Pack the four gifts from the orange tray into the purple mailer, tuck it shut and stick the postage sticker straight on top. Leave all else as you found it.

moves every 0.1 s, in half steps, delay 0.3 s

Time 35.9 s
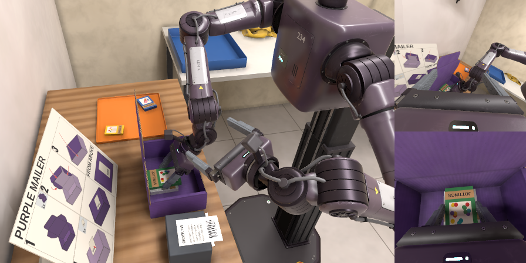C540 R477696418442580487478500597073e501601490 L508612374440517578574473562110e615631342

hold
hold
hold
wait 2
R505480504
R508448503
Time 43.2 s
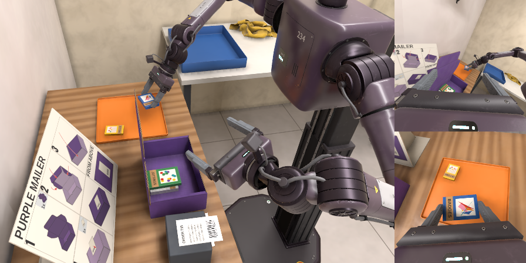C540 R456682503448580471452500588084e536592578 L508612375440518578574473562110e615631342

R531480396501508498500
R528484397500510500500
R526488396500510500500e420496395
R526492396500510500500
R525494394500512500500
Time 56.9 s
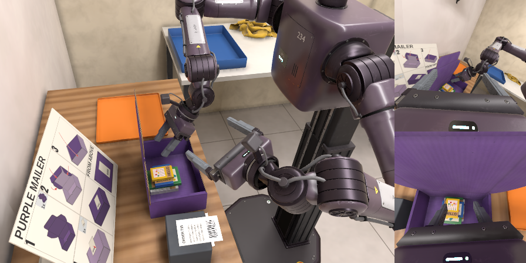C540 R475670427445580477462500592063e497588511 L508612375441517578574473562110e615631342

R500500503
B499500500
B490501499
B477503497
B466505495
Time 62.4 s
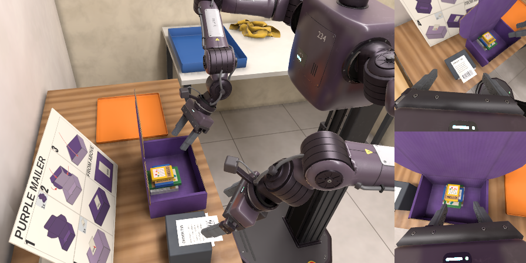C540 R489668431446581476459500591063e512586517 L514649352449582527546499589110e624589329

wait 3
L504496505
L505496506
hold
hold
R493494520501490498492 L492502504499506502460
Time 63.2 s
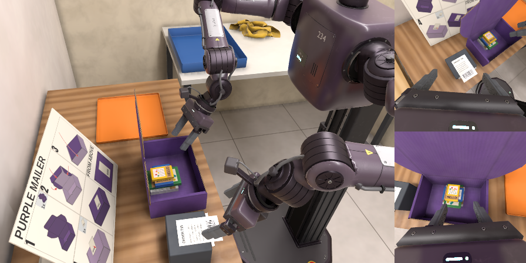C540 R489668431446581476459500591063e512586517 L514649352449582527546499589110e624589330

R483490537504478495500 L479506505499512502460
R474488550504470495500 L469510509500518500460
R472488556504466495500 L463512510500522500500
R472486556505466494492 L463514510500522500460
R475486556505466494500 L463514507500522500460
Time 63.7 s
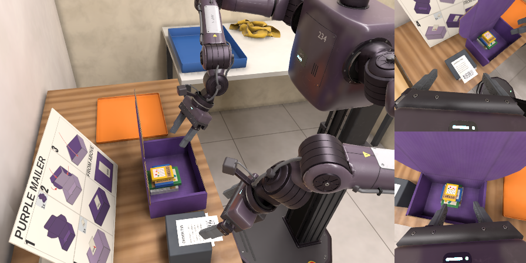C540 R487668435450582473452499588063e513585524 L512650352450582529550500587110e622590329

R475486556505466494497 L464514506499522502500
R473486554505464494500 L463514507497522500500
R469488554502464497500 L463514507498522499500
R465492551501466498500 L461514509500522500500
R463494547498466499500e513490519 L461516509500522500500
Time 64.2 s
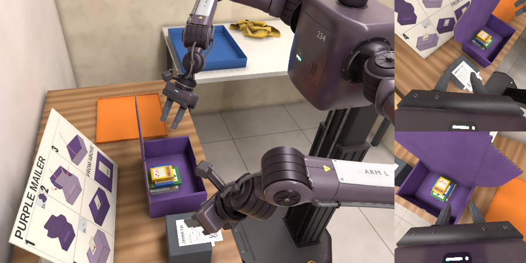C540 R479664449465586463427499568044e519582545 L501654354457582539567500574044e606596329

R461494543496464499500e509492514 L464516509500524500500
R461496541494464501500 L464514509499524502500e424492527
R462498539493466503500 L464512509499522502500e422484530
R460498538492466504500 L466512510500522500500e417480539
R460500538493466503500 L469512512498522499500e419476547
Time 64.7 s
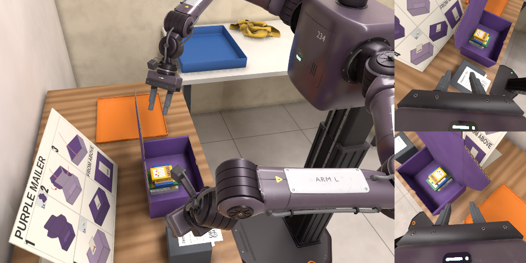C540 R469662462481586454408501540044e525580554 L490659355467582547582500558044e588599333

R463500530493466503500 L471508516497522500500e422472550
R466500520494466501500 L476504520497522500500e426472555
R472502497499466502500 L480502520497520500500e431478558
R480502476500466503500 L483502520497518500500e437482560
R488502469502472501500 L488504516497514500500e450488552
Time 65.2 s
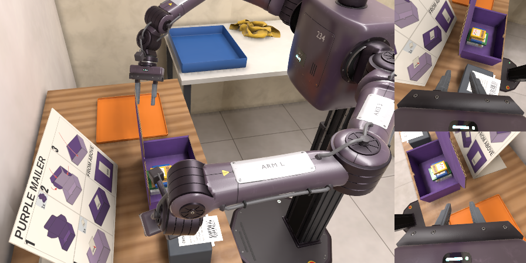C540 R458662472496583444400500508044e523580552 L480662358478582553592500539044e568593343

R493500473502480501500 L493500513497510500500
R499500484502490501500
L507498507500502500500
hold
hold
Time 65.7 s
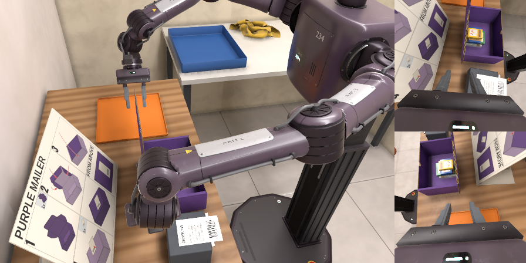C540 R452663467511583445402500480044e516579535 L475663362486583554597501524044e555588354

hold
hold
R503500500 L508500503
R504500501 L510500503
R504500501 L509500504
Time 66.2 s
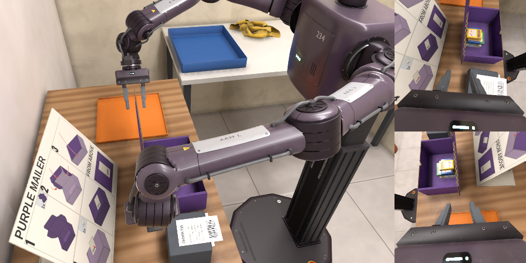C540 R452663467511583445402500479044e516579534 L475663362487583554597501523044e554588355

hold
hold
hold
R511498478 L503500527
R516496457 L498500548e504498495
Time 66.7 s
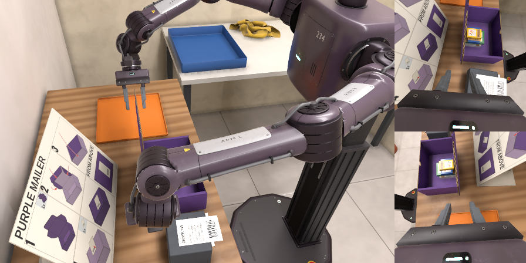C540 R452664466511583445402500479044e515579534 L475663362487583554597501523044e555588355

R515498452 L496498549e502494497
R512498459 L498496540e498494503
R509498477 L500498524
L502498511
hold
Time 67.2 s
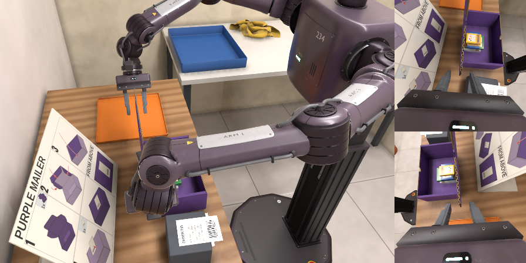C540 R454664458511583445402500479044e515580531 L474664371487583554597501523044e557588353

hold
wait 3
R503496502 L503498502
hold
hold
hold
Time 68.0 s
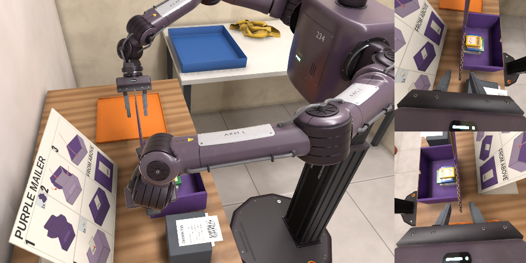C540 R454664456511583445402500479044e514580530 L473664373487583554597501523044e557587352

R504498501500500500492 L504498501500500500492
hold
hold
hold
hold
R502500501500500500492 L505498504499500502492
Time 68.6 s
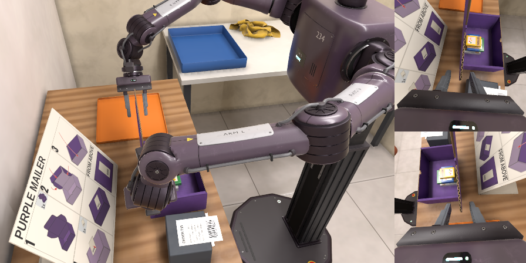C540 R455663456511583445402500479044e515579530 L473664373487583554597501523044e557587353

hold
R504498501499500502492 L506498502500500500492
hold
R503498502500500500492 L505498504500500500492
hold
